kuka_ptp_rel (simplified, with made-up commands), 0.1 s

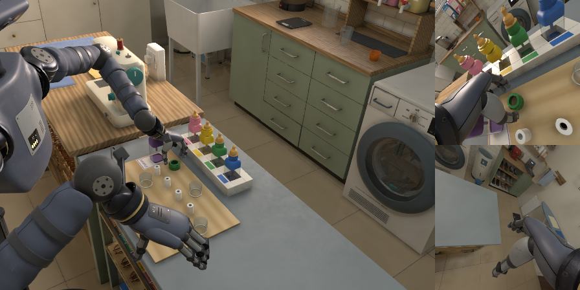R joints 41 74 -13 118 72 -90 31, 474 -385 378, 0 0 -100, 100 0 0, 96, tips 15 -12 123, 21 106 124, 4 106 125, -13 107 122, -28 104 102. L joints 55 67 -92 116 22 -73 107, 459 349 55, 0 0 -100, -79 -61 0, 60, tips 15 -9 125, 23 -84 125, 6 -84 125, -10 -40 66, -21 -39 60. Torso joints 817. Base. Camera 507 -902 987, 7 82 -57, 100 -6 4

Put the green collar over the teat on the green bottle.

L: PTP_REL {A1 -0.78, A2 -0.65, A3 -0.15, A4 -0.89, A5 -0.80, A6 0.44, A7 0.56}
